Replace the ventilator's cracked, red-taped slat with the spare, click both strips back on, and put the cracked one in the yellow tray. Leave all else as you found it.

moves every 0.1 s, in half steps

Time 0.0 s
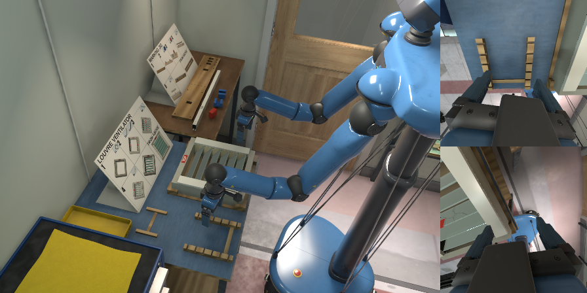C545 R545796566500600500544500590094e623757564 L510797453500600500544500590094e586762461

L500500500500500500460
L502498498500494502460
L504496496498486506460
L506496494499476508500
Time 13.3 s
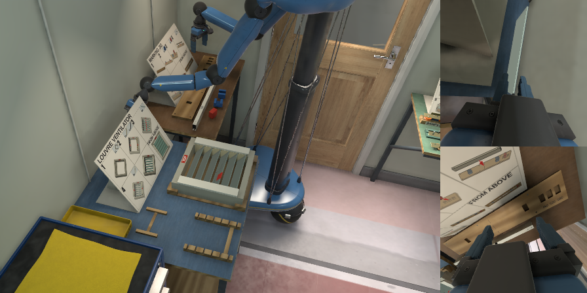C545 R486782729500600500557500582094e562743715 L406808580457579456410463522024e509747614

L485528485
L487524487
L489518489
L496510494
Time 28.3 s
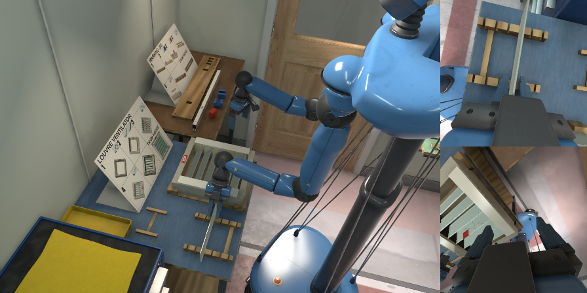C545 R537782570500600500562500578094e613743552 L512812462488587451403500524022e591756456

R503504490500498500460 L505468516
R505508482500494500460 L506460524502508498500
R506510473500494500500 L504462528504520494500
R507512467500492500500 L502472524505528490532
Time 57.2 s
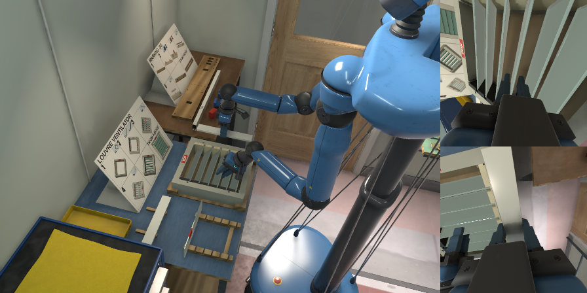C545 R522795565499600500524500597038e601735551 L518814519445582514580557480017e598756448

L508486497
L524464494
L519450480500500496500
L493446462497500492500
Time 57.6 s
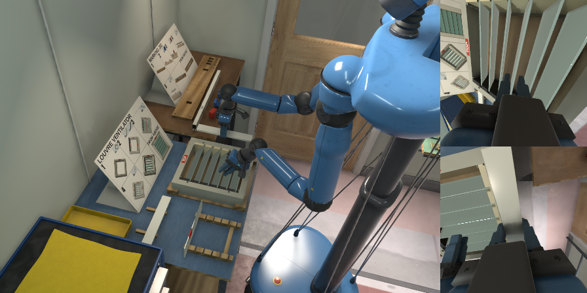C545 R522795565499600500524500597038e601735551 L521807518446583514580556480017e600755445

L460458449497500488539
L433474445497500486500
R498500500 L419484442495498486500
L417488440495498484500
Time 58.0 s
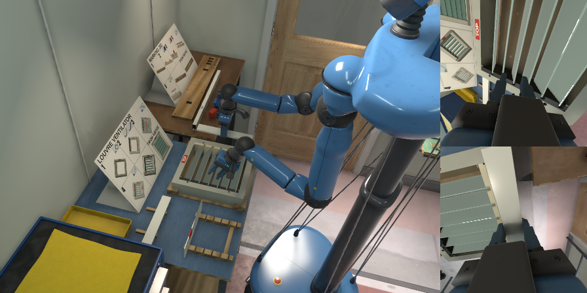C545 R522795565499600500524500597038e601735551 L508801506454588512585547479039e599756451

L421492438495500484500
L423496434495500484500
L426500430495498484500
L430502425495498482500
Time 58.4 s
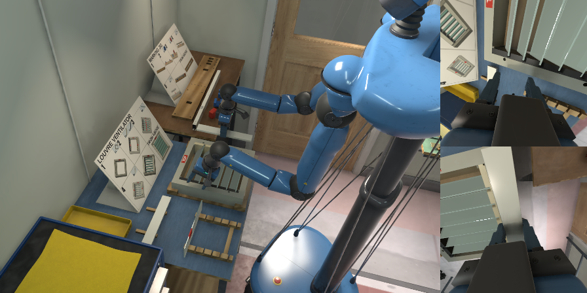C545 R522795565499600500524500597038e601735551 L493800493464593510590537478056e586756458

L432506425495500482500
L430506425493500483500
L430508427493500483500
L430512427495498482500
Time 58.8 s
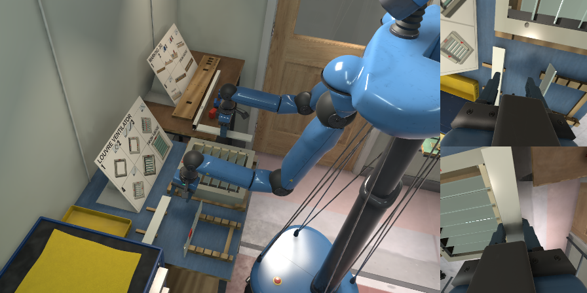C545 R522795565499600500524500597038e601735551 L476802474479598506595521476056e567753460

L432518427495498484500
L436526429495500484500
L441534434495500486500
L445540444495498488500
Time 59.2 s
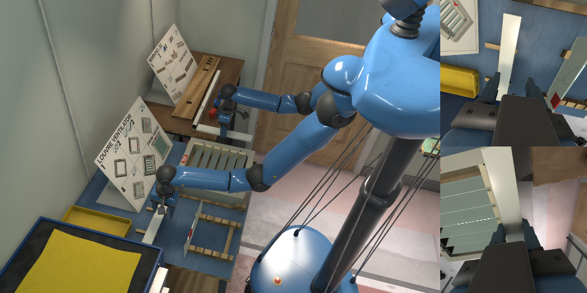C545 R522795565499600500524500597038e601735551 L463807460491600503597510476056e546744456

L454542451495498488500
L463536461497500492500
L472526472498500494500
L487514485
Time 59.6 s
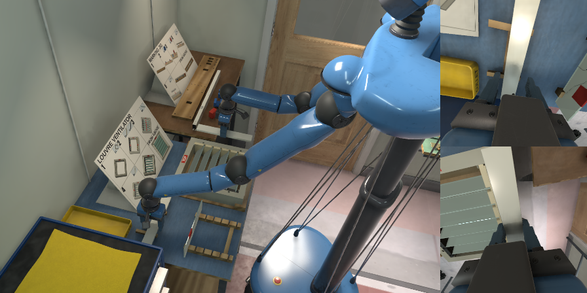C545 R522795565499600500524500597038e601735551 L453816449500600501597500477056e528730453

hold
L502500500
hold
L502502506
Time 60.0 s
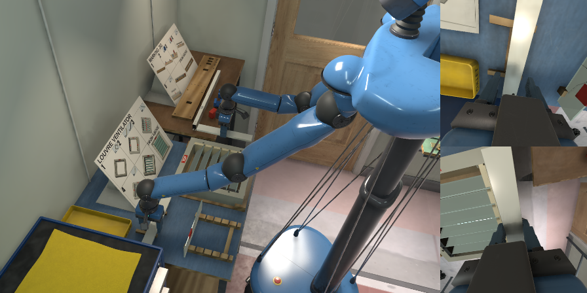C545 R522795565499600500524500597038e601735551 L452816449500600500597500477056e527729453

L506512528
L512522547
L514526551
L511524541
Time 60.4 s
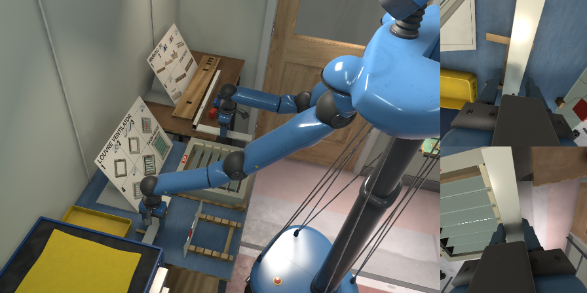C545 R522795565499600500524500597038e601735551 L454821457500600500597500477056e528730456

L506512524500502502500
hold
L502500498500500500500
L500500498500500500460
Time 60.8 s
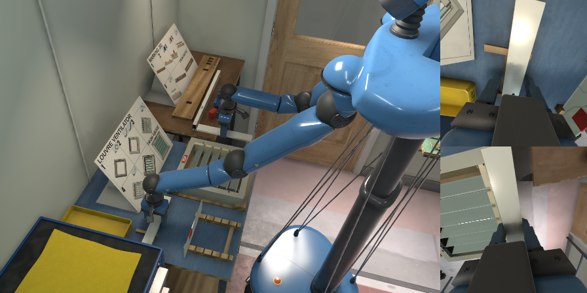C545 R522795565499600500524500597038e601735551 L455822460499600500597501476056e528730458

L500500500500500500460
L500498500500500500460
hold
L500500500500500500460
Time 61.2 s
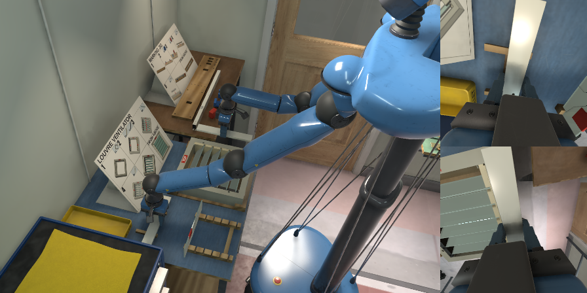C545 R522795565499600500524500597038e601735551 L455822460499600500597501476039e528730458

L500500500500500500490
L500500500500500500490
L502500500500500500490
hold
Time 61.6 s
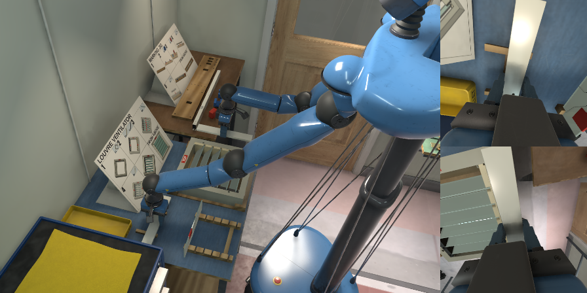C545 R522795565499600500524500597038e601735551 L455822460499600500597501476038e528730458

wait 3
L500500500
hold
hold
L500474502500496500500
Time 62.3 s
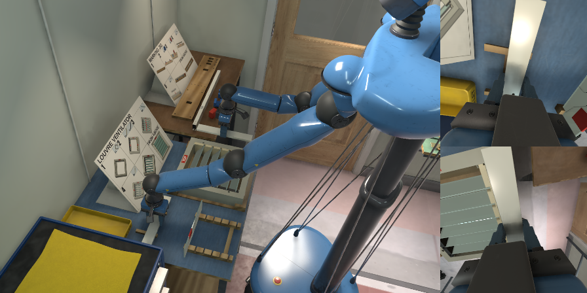C545 R522795565499600500524500597038e601735551 L455822460499600500597501476038e528730458

L504448504500488500500
L510430505500476500500
L517422509500468500500
L525434516500464500500
